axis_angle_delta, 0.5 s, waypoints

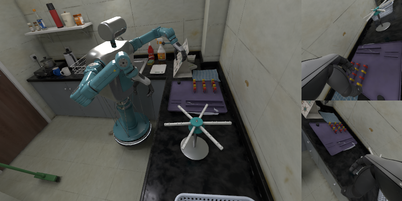R 489 -309 313, -24 -9 -97, 84 47 -26, 52, tips 15 14 124, 21 80 125, 4 80 125. L 532 262 264, 1 -1 -100, -95 30 -2, 48, tips 15 -15 124, 24 -78 126, 6 -78 125. Base. Camera 869 -828 766, -42 66 -62, 89 44 -14

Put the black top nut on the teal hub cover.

right position: 0.0 0.0 0.0; gripper: 5.2; thumb: 0.0 0.0 0.0; index: 0.0 0.0 0.0; middle: 0.0 0.0 0.0
left position: -2.1 2.6 -20.2; rotation: 0.01 0.03 1.00 32.2; gripper: 4.8; thumb: 0.0 0.0 0.0; index: 0.0 0.0 -0.1; middle: 0.0 -0.1 0.0
base: 0.0 0.0 0.0
